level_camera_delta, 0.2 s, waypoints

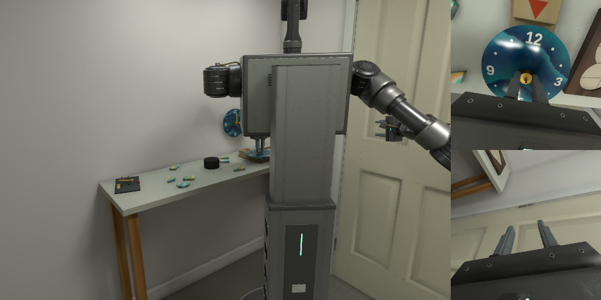R 708 270 1315, -17 17 97, -4 -99 17, 48. L 190 442 1592, 0 100 0, 85 0 53, 22. Base. Camera 504, -1 26 96, 100 2 0

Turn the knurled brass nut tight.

R500500500 L500500501500559500478 B500500500
